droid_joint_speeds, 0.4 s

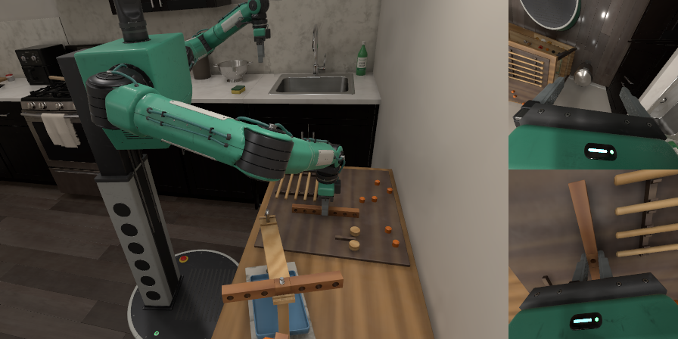R joints 79 23 -110 83 82 -64 71, 608 -101 847, 0 0 -100, 14 99 0, 19. L joints -16 87 44 119 101 -116 30, 382 503 1239, 0 0 -100, 0 100 0, 110. Torso joints 738. Base. Camera 485 -936 1504, -11 86 -51, 99 8 -8

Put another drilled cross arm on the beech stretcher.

[0.12, 0.15, 0.04, 0.23, 0.02, -0.11, 0.01, 1.00, 0.00, 0.00, 0.00, 0.00, 0.00, 0.00, 0.00, 0.00, 0.000, 0.000, 0.000, 0.000]
